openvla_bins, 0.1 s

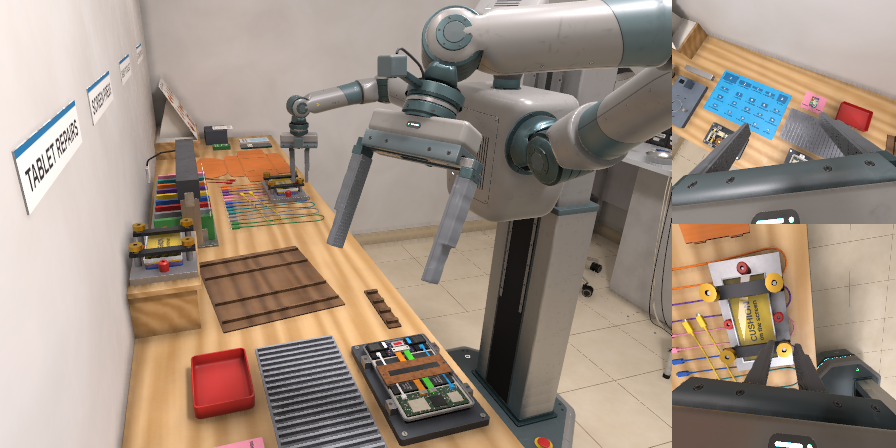R -131 -165 1802, -1 92 39, 100 1 1, 36. L 54 35 585, -32 95 1, -75 -26 61, 128. Base. Camera 1361, 1 -92 -39

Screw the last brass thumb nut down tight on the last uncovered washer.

128 128 128 128 90 111 71 128 128 128 128 128 128 255 128 128 128
